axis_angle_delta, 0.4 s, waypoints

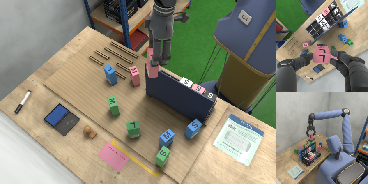R 680 -65 1308, 11 -5 -99, 45 89 0, 49, tips 0 -36 176, 15 35 178, -15 35 178. Base. Camera 1016 328 1916, -28 -43 -86, -80 60 -5

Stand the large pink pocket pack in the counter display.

position: -8.8 7.9 0.1; rotation: -0.01 -0.01 1.00 21.6; gripper: 3.4; thumb: 0.0 0.8 -0.2; index: 0.0 -0.6 -0.1; middle: 0.0 -0.7 -0.2
base: 0.0 0.0 0.0
